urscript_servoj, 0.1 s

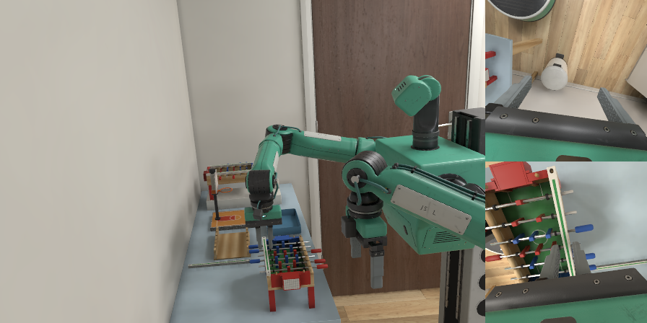R joints 104 15 -99 93 -78 84 -11, 566 16 927, 0 0 -100, 100 -6 0, 22. L joints 157 81 -129 120 113 -109 40, 395 436 1072, 0 0 -100, 0 100 0, 110. Torso joints 523. Base. Camera 665 1196 1550, -4 -96 -28, -99 7 -9
servoj([1.8071, 0.2691, -1.7320, 1.6188, -1.3537, 1.4641, -0.1910]) # right
rq_move(205) # right
servoj([2.7456, 1.4051, -2.2497, 2.0940, 1.9667, -1.9039, 0.6942]) # left
rq_move(0) # left
set_torso([0.523])
set_base([0.000, 0.000, 0.0000])

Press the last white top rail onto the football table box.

servoj([1.8101, 0.2686, -1.7296, 1.6174, -1.3499, 1.4683, -0.1914]) # right
set_base([0.000, 0.000, 0.0003])
